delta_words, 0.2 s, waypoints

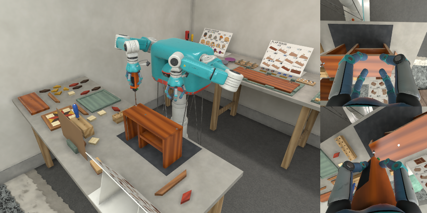R -162 583 1224, -1 100 0, -46 0 -89, 35, tips 0 -24 122, 25 0 122, 0 24 122, -23 0 122. L 74 617 1102, -1 100 -1, 100 1 -2, 42, tips 0 27 123, 27 0 123, 0 -28 123, -28 0 123. Base. Camera 967, -1 52 85, 100 2 0

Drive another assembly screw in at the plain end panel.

R down 10 cw 1 tipright 1 close 15t499533477i455501462m497454458r543501465 L left 1 near 1 close 1t500500499i500500500m500499500r500500500 B500500500
